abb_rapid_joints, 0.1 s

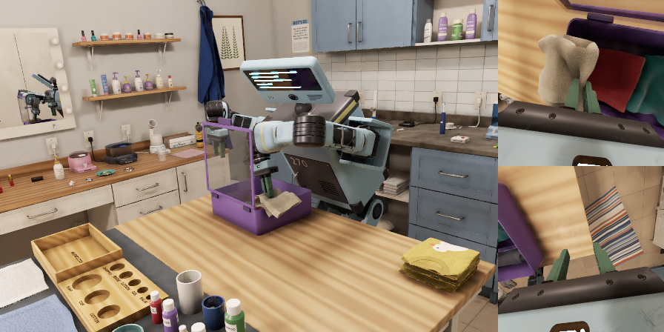R joints 144 88 -88 137 -69 108 -128, 307 -375 189, -1 0 -100, 0 -100 0, 45. L joints 139 11 -101 116 102 -98 101, 380 61 120, 11 36 -93, 2 -93 -36, 10. Torso joints 368. Base. Camera 1238 1123 619, -57 -78 -27, -79 60 -7
T_ROB_R: MoveAbsJ [144.2,88.5,-87.9,136.7,-69.4,107.8,-128.4], vmax, fine, tool0;
T_ROB_R: g_MoveTo 45.2;
T_ROB_L: MoveAbsJ [138.9,10.7,-101.0,115.7,101.7,-97.7,101.2], vmax, fine, tool0;
T_ROB_L: g_MoveTo 9.6;
Set_torso [367.8];
Set_base [0.0,0.0,0.0];

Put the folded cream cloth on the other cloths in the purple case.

T_ROB_L: MoveAbsJ [137.7,8.3,-102.1,114.1,100.9,-97.8,101.7], vmax, fine, tool0;
T_ROB_L: g_MoveTo 5.5;
Set_base [-0.1,0.0,0.0];
